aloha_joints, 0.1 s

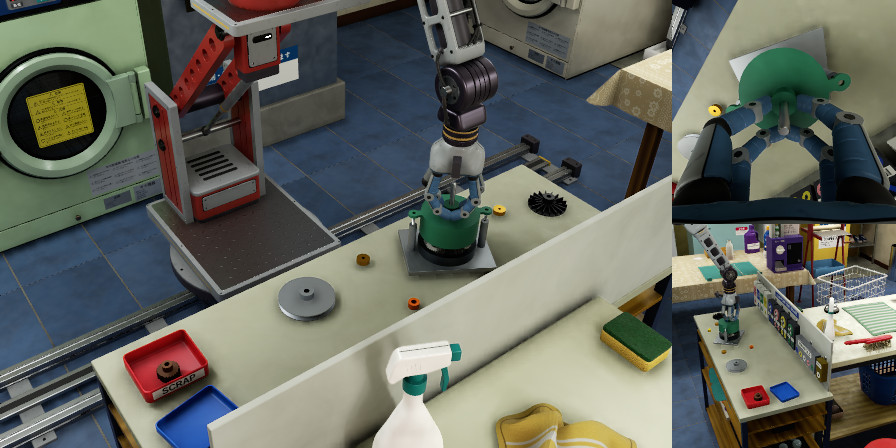R joints -1 63 88 0 29 -44, 792 17 117, 0 0 -100, 71 71 0, 22, tips 18 -18 146, 18 19 146, -18 6 141, -18 -4 141. Torso joints 565. Base. Camera 1548 -766 911, -65 45 -61, 57 82 0
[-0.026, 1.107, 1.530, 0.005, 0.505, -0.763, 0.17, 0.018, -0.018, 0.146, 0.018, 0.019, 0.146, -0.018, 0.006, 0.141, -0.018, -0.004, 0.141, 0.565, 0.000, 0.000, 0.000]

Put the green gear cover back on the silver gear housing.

[-0.026, 1.109, 1.528, 0.007, 0.505, -0.765, 0.05, 0.018, 0.009, 0.132, 0.018, -0.020, 0.124, -0.018, -0.018, 0.126, -0.018, 0.019, 0.127, 0.565, 0.000, 0.000, 0.000]
